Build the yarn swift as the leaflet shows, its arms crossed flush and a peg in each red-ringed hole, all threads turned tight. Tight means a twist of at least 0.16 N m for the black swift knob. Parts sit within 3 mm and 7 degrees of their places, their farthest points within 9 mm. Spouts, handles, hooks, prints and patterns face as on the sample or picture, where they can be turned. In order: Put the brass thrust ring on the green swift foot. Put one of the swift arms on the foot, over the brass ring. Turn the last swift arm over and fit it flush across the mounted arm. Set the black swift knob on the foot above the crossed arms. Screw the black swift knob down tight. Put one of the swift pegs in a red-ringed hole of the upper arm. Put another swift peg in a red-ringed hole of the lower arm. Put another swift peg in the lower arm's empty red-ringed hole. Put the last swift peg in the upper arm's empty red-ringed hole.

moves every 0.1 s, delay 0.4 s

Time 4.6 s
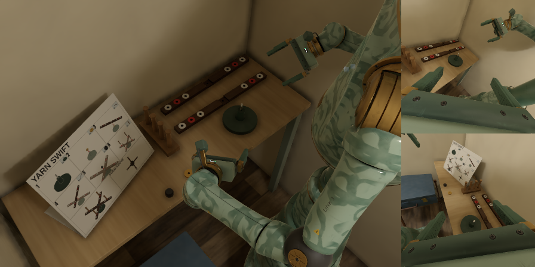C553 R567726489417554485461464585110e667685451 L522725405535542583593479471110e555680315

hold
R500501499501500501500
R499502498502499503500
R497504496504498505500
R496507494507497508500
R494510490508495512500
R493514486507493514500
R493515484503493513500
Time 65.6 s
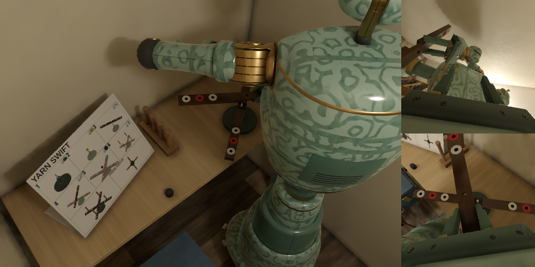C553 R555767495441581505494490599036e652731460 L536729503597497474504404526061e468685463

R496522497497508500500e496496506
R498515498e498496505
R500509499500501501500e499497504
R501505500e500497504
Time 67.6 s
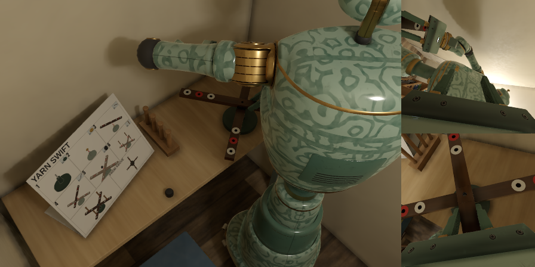C553 R553787503444582514524500597036e650724469 L536729503597497474504404526061e468685463

hold
R499501500
R499504500
R499506499
R500506499
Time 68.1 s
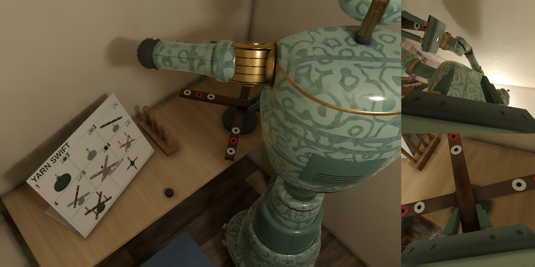C553 R553787502444582514524500597036e650725468 L536729503597497474504404526061e468685463

hold
hold
hold
R501500501503500499500
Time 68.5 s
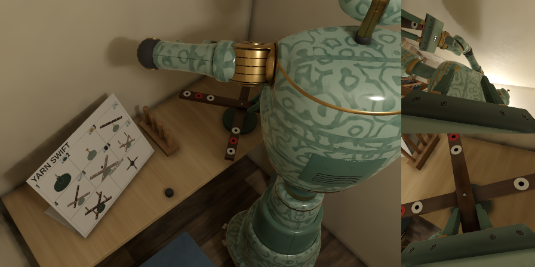C553 R553790502444582514524500597036e649725468 L536729503597497474504404526061e468685463

R502500502506500499500
R502501501
R502503501502500500500
R499503501
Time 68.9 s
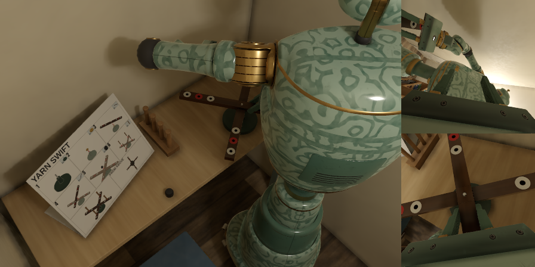C553 R553790502445582514524499597036e648725468 L536729503596497474504404526061e468685463

R498503501
R498503499
R500503498499501499500
R500504497497501500500
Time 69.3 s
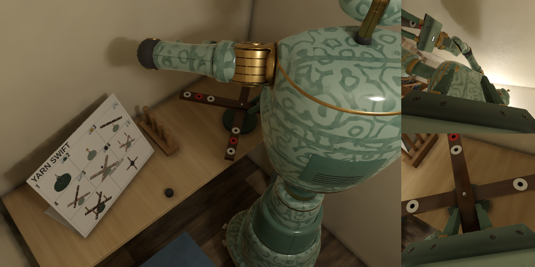C553 R553791503445581518523494597036e649726467 L536729502597497474504404526061e468685463

R500504498495500500500
R501505499496500500500
R501506500497500499500
R501508500
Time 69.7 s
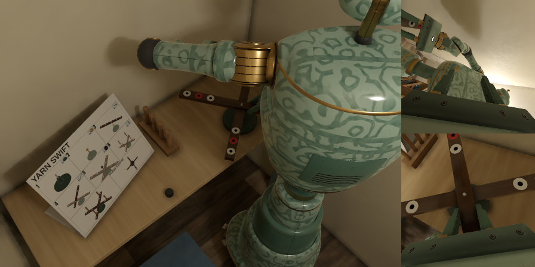C553 R553791503445581519524494597036e648726466 L536729503596497474504404526061e468685463

R499506500
hold
hold
hold
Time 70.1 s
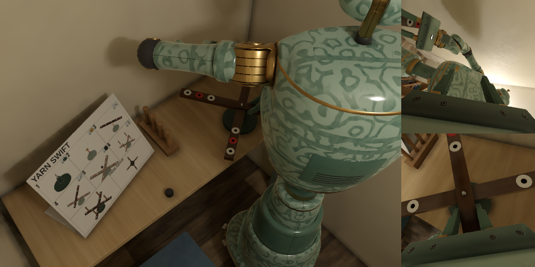C553 R553793502444582514524500597036e648726467 L536729502597497474504404526061e468685463

hold
R501501500500500500526 L499502498500498502494
R501500500 L497504495500496505500
R502494499 L495507492499495508500
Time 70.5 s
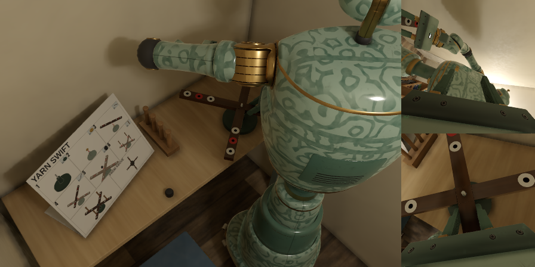C553 R553793502444582514524499597036e647726467 L536729502597497474504404526061e468685463

R503486498499500500500 L493511490499493511500
R505480497 L491514488500491513500
R505477496497501501500 L490515487500491515500
R502478493493503503500 L489515486499490516500
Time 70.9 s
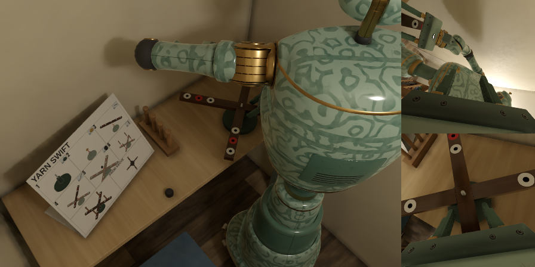C553 R553793503444582514524500597062e647726467 L535730501597502478508404527055e467684461

R498481489490504504500 L488516485499490516500
R495484487487505504500 L488517484499490516500
R492486485485507505500 L487517483499490516500
R490488485484507506500 L487517482499490516500
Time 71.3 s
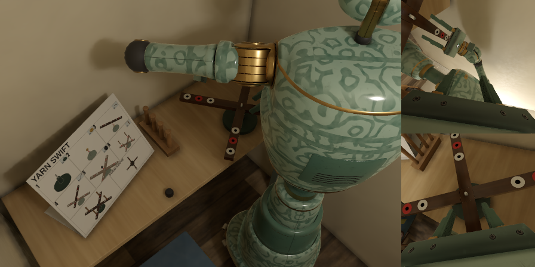C553 R555785501444582512525503597062e652725469 L531736496597522490524407530055e461678452

R490491484483507506500 L486518481499490516500
R490492485483507506500 L486519480499490516500
R490493486484507506500 L485520479499490516500
R490494486484507505500 L485519478499490516500
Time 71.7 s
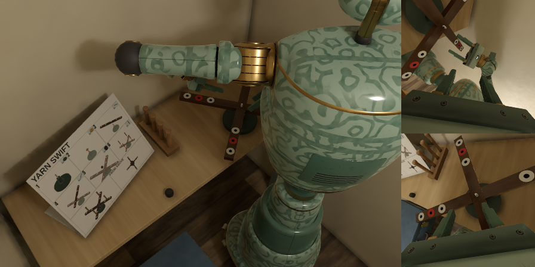C553 R553778495439579501533524591062e654725469 L525744489590544504540416536055e458670441

R490494486484507505500 L484520477499490516500
R491495487485506505500 L484520476499490516500
R492497489488505505500 L484520476499490516500
R494498493492504504500 L484518477499491515500
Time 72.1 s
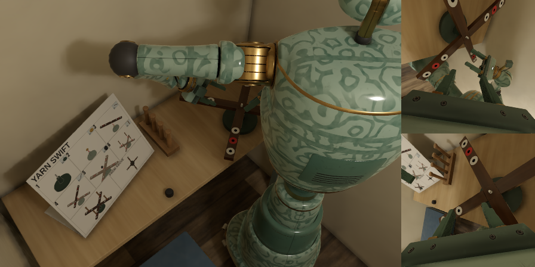C553 R548775489431572489539549578062e652727465 L519752480575564516552427545055e456662432

R496498495495502502500 L486516479500492513500
R498498497496501501500 L486516479500492512500
L484518476499491513500
L482521472499490515500
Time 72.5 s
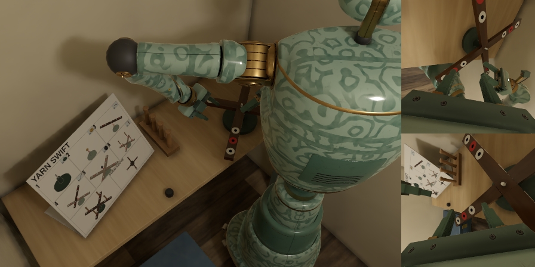C553 R544773484425564481541566563062e650729461 L512761470555580525560442554055e457657427

L481522468499490517500
L480522466499490517500
L480522466498490516500
L480522467498490516500
